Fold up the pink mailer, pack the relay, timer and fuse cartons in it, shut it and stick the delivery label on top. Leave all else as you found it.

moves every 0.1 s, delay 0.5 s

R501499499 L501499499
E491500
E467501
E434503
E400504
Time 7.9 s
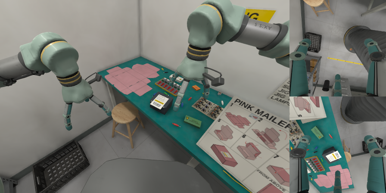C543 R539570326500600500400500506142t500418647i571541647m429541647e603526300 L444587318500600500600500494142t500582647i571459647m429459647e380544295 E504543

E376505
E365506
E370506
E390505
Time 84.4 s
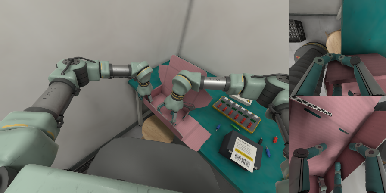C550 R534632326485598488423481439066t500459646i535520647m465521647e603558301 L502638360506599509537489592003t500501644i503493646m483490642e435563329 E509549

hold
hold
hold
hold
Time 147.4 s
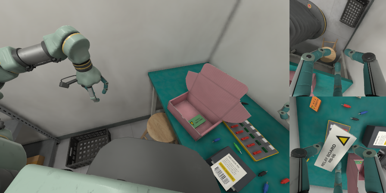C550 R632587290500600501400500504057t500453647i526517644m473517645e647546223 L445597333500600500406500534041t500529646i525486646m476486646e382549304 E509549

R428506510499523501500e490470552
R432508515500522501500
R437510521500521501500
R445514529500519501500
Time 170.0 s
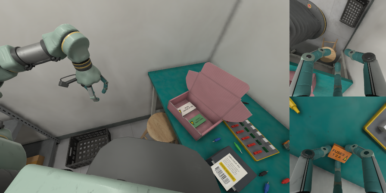C550 R680639285500600500462500592042t500472646i526514646m474515647e646552229 L445596333500600500406500534041t500529646i525486646m476486646e382548304 E509549

hold
hold
hold
hold
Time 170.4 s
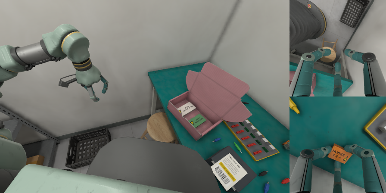C550 R680639285500600500462500592039t500474645i525514646m475514646e646552229 L445596333500600500406500534041t500529646i525486646m476486646e382548304 E509549

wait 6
R499488499
R499477499
R499459499i480491491
R498446499
R493437499499498500500
R486436498499496500500
R472442497499490500500
R457449496500485500500
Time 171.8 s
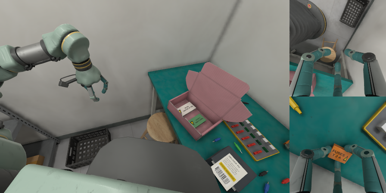C550 R680635285500600500462500592039t500474645i525513646m475514646e646552227 L445596333500600500406500534041t500529646i525486646m476486646e382548303 E509549

R443455495500480500500
R436458494500478500500
R432459494499476500500
R431460494499475500500
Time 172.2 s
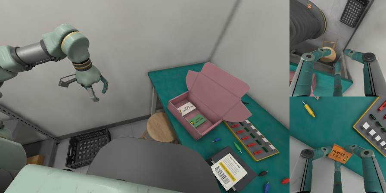C550 R677615285500600500459500591039t500474645i525514646m475514646e647550221 L445596333500600500406500534041t500529646i525486646m476486646e382548304 E509549

R430462495499475501500
R429465496499475501500
R428471498499475501500
R427477501499474501500e501481525
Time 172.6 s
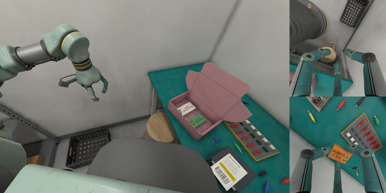C550 R659600284501600501440500580039t500474645i525514646m475514646e646551214 L445596333500600500406500534041t500529646i525486646m476486646e382548304 E509549

R425486504499473501500e500477532
R423493508499473501500e498472541
R422500510499472501500
R422504512499472502500
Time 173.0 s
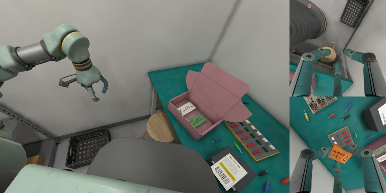C550 R636587283501600501419500559039t500474645i525514646m475514646e646549217 L445596333500600500406500534041t500529646i525486646m476486646e382548304 E509549

R426509516499472502500
R432514521499472502500i479492491m521491490
R441522530499473501500
R450529538499474501500
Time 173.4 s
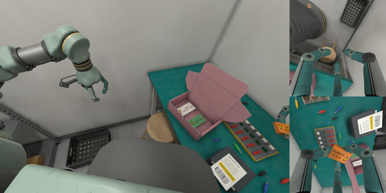C550 R611583285502600501405501531039t500474645i525514646m475514646e646541229 L445596333500600500406500534041t500529646i525486646m476486646e382548304 E509549

R459536547500476502500
R467540552500476502500
R471543556500476502500
R474543554500478501500
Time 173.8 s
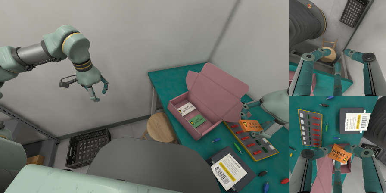C550 R588587291501600500400501499039t500474645i525514646m475514646e641534251 L445596333500600500406500534041t500529646i525486646m476486646e383548304 E509549

R481531538501484501500
R489517519
hold
hold
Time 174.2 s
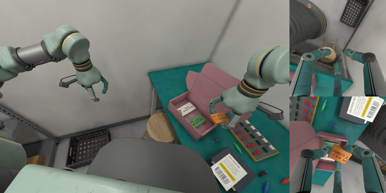C550 R574598307501600499404501470039t500474645i525514646m475514646e632541272 L445596333500600500406500534041t500529646i525486646m476486646e383548303 E509549

hold
hold
hold
hold
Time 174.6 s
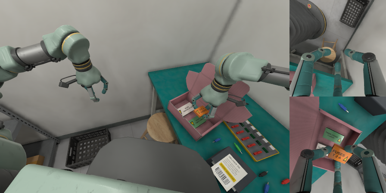C550 R568608319500600499411500454039t500474645i525514646m475514646e627547280 L445596333500600500406500534041t500529646i525486646m476486646e383548303 E509549

R501500499
hold
hold
R501499499m522491491
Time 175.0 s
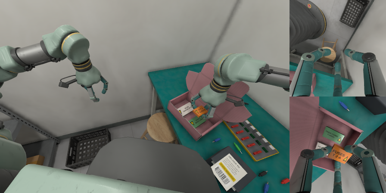C550 R568608319500600500411500454039t500474645i525514646m475514646e627547281 L445596333500600500406500534041t500529646i525486646m476486646e382548303 E509549

hold
hold
hold
R507515501
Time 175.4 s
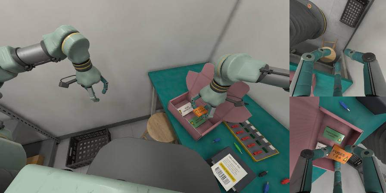C550 R568609319500600500411500454039t500474645i525514646m475514646e627548280 L445596333500600500406500534041t500529646i525486646m476486646e382548303 E509549

R514531503500499500500
R516544504
R512547503
R507544501
R503540499
R501532499
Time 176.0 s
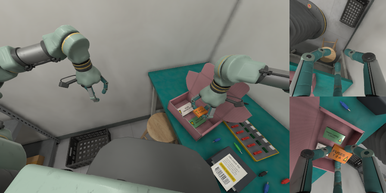C550 R571613320500600500411500454039t500474645i525514646m475515646e628551279 L445596333500600500406500534041t500529646i525486646m476486646e383548303 E509549

R500525499
R500515499t500512496i479491491m523491490
hold
hold
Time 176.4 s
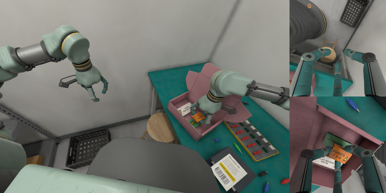C550 R574629321500600500411500453039t500474645i525514646m475515646e628561278 L445596333500600500406500534041t500529646i525486646m476486646e382548303 E509549

hold
R500499499
hold
hold
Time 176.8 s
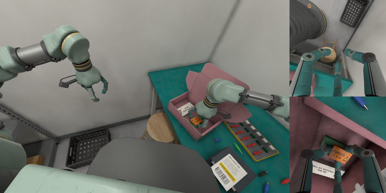C550 R574635321500600500412500453039t500475646i525514646m475515646e628566277 L445596333500600500406500534041t500529646i525486646m476486646e382548303 E509549

R500499499
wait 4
Rt500508497i485494494m516494494
R500500499t500502499i495498499m505498499
R500501499t500499500i501500500m499500500
Rt500498500i502501500m498501500
R500501498t500497500i503502500m498502500
Rt500495500i504503500m497502500
Rt500489501i508505501m493504500
Rt500488501i509506501m495503500
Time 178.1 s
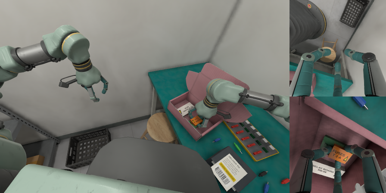C550 R574635321500600500411500453041t500474646i526515646m474515646e628566277 L445596333500600500406500534041t500529646i525486646m476486646e383548303 E509549

Rt500489501i509506501m498502500
Rt500492500i507504501
Ri500500501
Rt500496501i497498500
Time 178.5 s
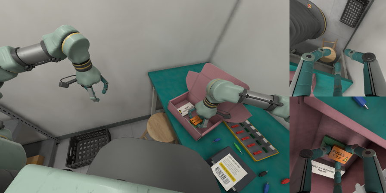C550 R574635321500600500411500453048t500470646i528516645m470517646e628566277 L445596333500600500406500534041t500529646i525486646m476486646e383548303 E509549

hold
Rt500499501
R500498499
R500489499t500500501
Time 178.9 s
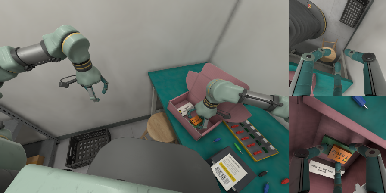C550 R574635321500600500411500453065t500459646i537521647m467520646e628566277 L445596333500600500406500534041t500529646i525486646m476486646e383548303 E509549

R500476499t500501501
R500459499t500503500
R499448498t500503499
R495443495
R490443491
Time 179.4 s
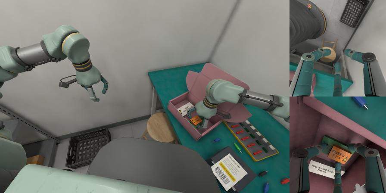C550 R574635321500600500411500454063t500458647i534520647m467520646e628565278 L445596333500600500406500534041t500529646i525486646m476486646e383548303 E509549

R483446485t500501500
R479452482
R483467486
R491483492
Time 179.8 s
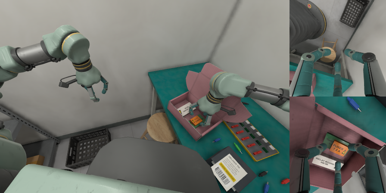C550 R573622321500600500411500454061t500461647i533519647m467520646e629555278 L445596333500600500406500534041t500529646i525486646m476486646e382548303 E509549

hold
hold
hold
hold
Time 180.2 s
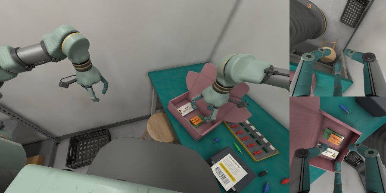C550 R568604316500600500411500454061t500462646i533519647m467520646e628543279 L445596333500600500406500534041t500529646i525486646m476486646e382548303 E509549

B500501497
B500504490
B500508479
B499513468
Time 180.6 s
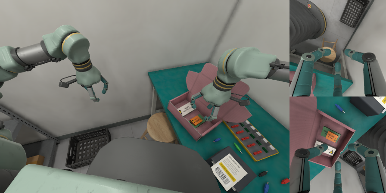C550 R566602315500600500411500453061t500462646i533519647m467520646e627542280 L445596333500600500406500534041t500529646i525486646m476486646e382548303 E509549

B499517457
B500520448
B500523440
B500526433
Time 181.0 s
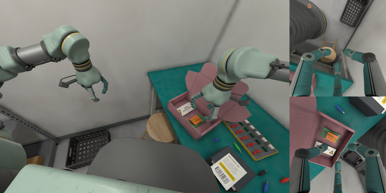C550 R566602315500600500411500453061t500462646i533519647m467520646e627542279 L445596333500600500406500534041t500529646i525486646m476486646e382548304 E509549

B500529427
B500530422
B500531419
B500532418
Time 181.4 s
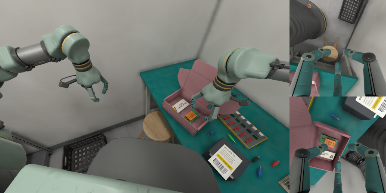C550 R566602315500600500411500453061t500462646i533519647m467520646e627542277 L445596333500600500406500534041t500529646i525486646m476486646e383548306 E509549

B500532418
B500531419
B500530422
B500529427
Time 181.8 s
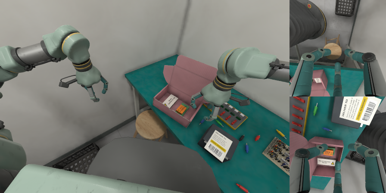C550 R567602315500600500411500454061t500462646i533519647m467520646e627542276 L445596333500600500406500534041t500529646i525486646m476486646e383548307 E509549

B500526433
B500523440
B500520448
B500517457
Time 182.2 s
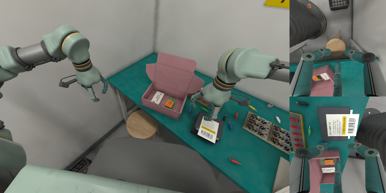C550 R567602315500600500411500453061t500462646i533519647m467520646e627542276 L445596333500600500406500534041t500529646i525486646m476486646e384548307 E509549

B500513467
B500508478
B499504489
hold
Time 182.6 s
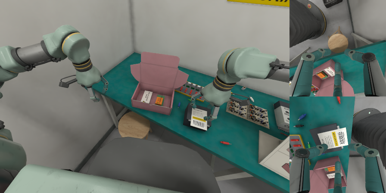C550 R567602315500600500411500453061t500462646i533519647m467520646e628542278 L445596333500600500406500534041t500529646i525486646m476486646e383548305 E509549

hold
hold
hold
R497492520504491506500t500501500i499499500m501499500 L503494520504514493500
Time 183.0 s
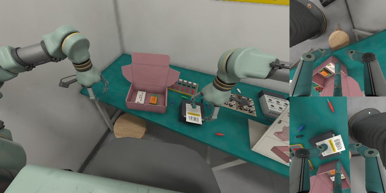C550 R567602315500600500411500453061t500462646i533519647m467520646e628542279 L445596333500600500406500534041t500529646i525486646m476486646e383548303 E509549

R495484540508482512500t500505500i491495500m504497500 L506489541508528487500
R494479556512476516500i495497500 L509485557511539482500
R494478561513474517500t500505500i496498500m504497500 L510484562512542481500
R493478562514473517500t500504500i497498500m504498500 L510484563512543480500
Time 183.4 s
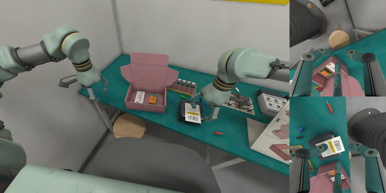C550 R566602315500600500411500453061t500462646i533519647m467520646e627542280 L445596333500600500406500534041t500529646i525486646m476486646e382548303 E509549

R493477562514473518500t500504500i497498500m504498500 L509483563513543480500
R493478560513474517500i496498499m503498499 L509484561513542481500
R493479557513475517500t500501500i499499500m501499500 L509485559513540481500
R493482551512478515500t500503499i495497499m504497499 L510487553511536483500
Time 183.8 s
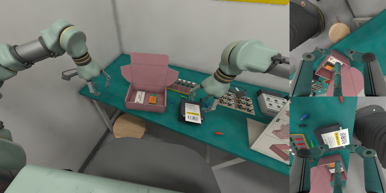C550 R564597329486599507423494437051t500466646i528516647m470517646e627548281 L448593347516599505422509562041t500529646i525486646m476486646e383549304 E509549

R492486545510481513500t500501500i500500501m500500501 L510491545510531485500
R492490539509483511500t500503499i496498499m503498499 L511494538508527488500
R486499530507487508500t500499501i502501501m499501501 L516502526507519491500
R479509521505492506500i502501500 L522511514505512494500
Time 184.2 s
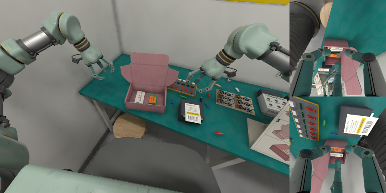C550 R561590350463592513448491415042t500471646i525514646m474515646e621554287 L452588368541591504464512593041t500529646i525486646m476486646e390549310 E509549

R475518513503496503500 L525518502503506497500
R475519507 L525520497
R476519504 L524519495
R478518503 L523518495
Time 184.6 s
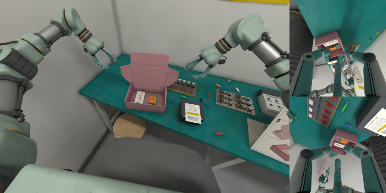C550 R558585366446583512470495405037t500473646i522513646m476513646e611557296 L455585384556583495502505600041t500529646i525486646m476486646e406547320 E509549

R484513502 L517513495
R492507501
L503501498
hold
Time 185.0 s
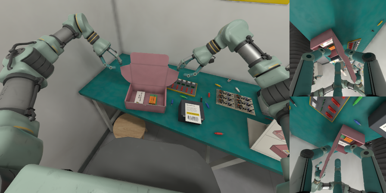C550 R550591371442581512476497403041t500471647i525514646m475514647e605562299 L463591386559581493510502599041t500529646i525486646m476486646e410552322 E509549

hold
hold
hold
hold
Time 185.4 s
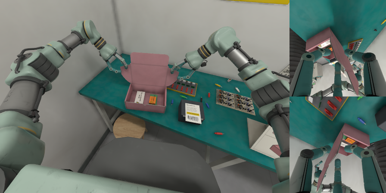C550 R545596372442581512476497403041t500471647i525514646m475514647e602565300 L469596385559581493510502599041t500529646i525486646m476486646e411555322 E509549

R501498497 L501498497
hold
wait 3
Rt500506500i496498500m505497500 Lt500495500i496502500m504502500
hold
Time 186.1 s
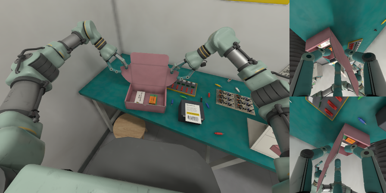C550 R545596372442581512476497403041t500471647i525514646m475514647e603565300 L469596385559581493510502600041t500529646i525486646m476486646e410555322 E509549

Rt500506500m505497500 Lt500495500i496502500m504502500
Rt500506500i496498500m505497500 Lt500495500i496502500m504502500
Rt500506500i496498500m505497500 Lt500495500i496502500m504502500
Rt500506499i496498500m505497499 Lt500495500i496503500m504503500
Rt500506499i496498500m505497499 Lt500495500i496503500m504503500
Rt500505500i496498500m505497500 Lt500495500i496503500m504503500
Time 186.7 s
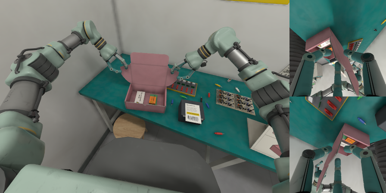C550 R545596372442581512476497403032t500476647i522513646m479512647e603565300 L469596385559581493510502600034t500524646i522487646m479488647e410555322 E509549

Rt500504500i496497500 Lt500495500i496502500m505503500
Rt500498500i496497500m504498500 Lt500495500i496502500m505503500
Ri496497500m505497500 Lt500495500i496502500m505503499
Ri496498500m505497500 Lt500495500i496503500m506504499
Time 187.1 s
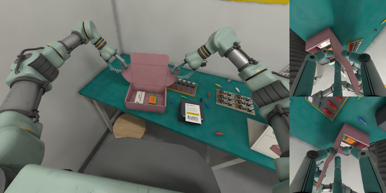C550 R545596372442581512476497403020t500484646i517510646m485509647e603565300 L469596385559581493510502599023t500518646i517490646m483490647e410555322 E509549

Ri495498500m505497500 Lt500495500i496503500m505503499
Ri495498500m505497499 Lt500501500i498501500m505504500
Ri495497500 Lt500501499i500500499m506504499
Ri495497499 Lm506505499
